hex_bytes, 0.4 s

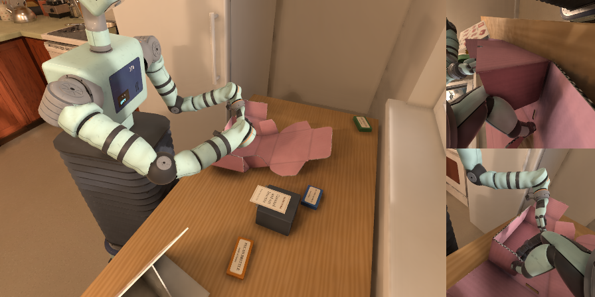R 6 655 780, -38 93 5, 31 8 95, 2, tips 13 33 104, 18 46 104, 3 48 104. L 119 689 976, 69 72 -11, 26 -10 96, 39, tips 13 -15 104, 18 -66 105, 4 -69 105. Base. Camera 1497, -1 63 77, 100 2 0

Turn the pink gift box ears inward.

800800800800800800BBF7FF77B80D80087280D80186480C80480680080080080050B80383D7F1800800800800800800800800800
